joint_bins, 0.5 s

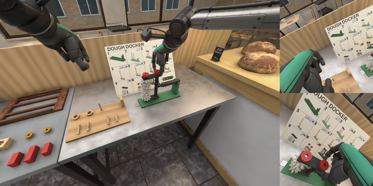R joints 131 20 -108 78 95 -55 37, 653 15 191, 0 1 -100, 91 41 0, 19, tips 10 24 124, 21 72 125, 7 44 69, -10 42 62, -21 41 57. L joints 133 72 -83 125 80 -94 85, 496 243 281, 13 -23 -96, -87 -50 0, 25, tips 16 -19 106, 16 -75 108, 7 -44 74, -10 -40 66, -21 -40 59. Torso joints 134. Base. Head 10 24. Camera 213 16 418, 75 16 -64, 17 -98 -5

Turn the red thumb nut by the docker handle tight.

128 128 128 128 128 128 128 1 130 140 127 129 116 126 128 128 128 128 128 128 128 128 128 128 128 128 128 128 128 128 66 128 128 128 128 128 128 128 128 128 128 128 128 128 128 128 128 128 128 128 128 128
